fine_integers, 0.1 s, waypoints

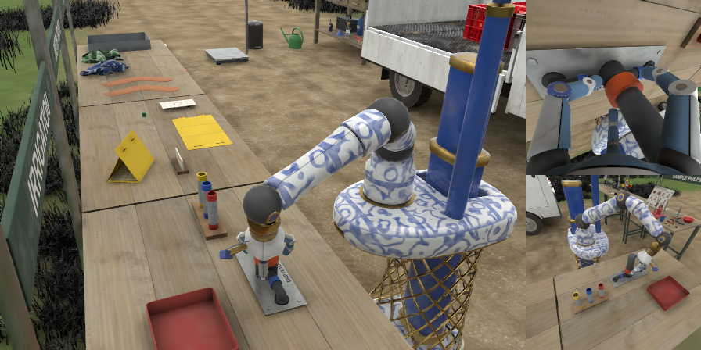R 499 201 65, -17 -44 -88, -33 -82 47, 72, tips 0 -27 146, 46 26 147, -46 26 147. Base. Camera 767 1031 743, -27 -85 -46, -95 30 0
49939,20103,6536,26125,-5081,-1136,7214,0,-2687,14627,4582,2616,14714,-4562,2615,14653,0,0,0

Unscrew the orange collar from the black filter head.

50757,19452,6507,24714,-10367,-2451,7203,0,-2688,14607,4564,2603,14713,-4536,2605,14651,-18,49,-1
